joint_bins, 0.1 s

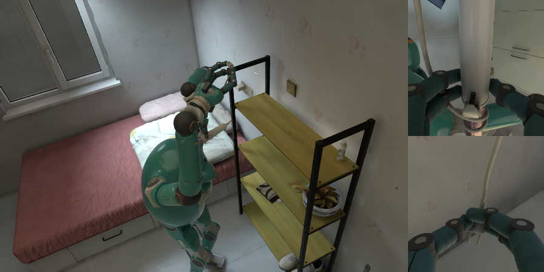R joints 127 50 -9 59 102 -66 -78, 355 -103 1773, 30 91 29, -95 25 18, 1, tips 0 -11 145, 12 -3 140, -12 17 147. L joints 8 139 80 121 -36 62 44, 170 17 1362, 49 -55 -68, 50 -46 73, 27, tips 0 22 145, 12 -22 146, -12 -22 147. Torso joints 485. Camera 654 -923 2219, -36 69 -63, 92 36 -13

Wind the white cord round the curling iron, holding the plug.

123 130 131 128 131 128 131 0 128 128 128 128 128 128 128 127 127 130 126 130 127 132 124 124 25 128 128 128 128 128 128 128 128 128 128
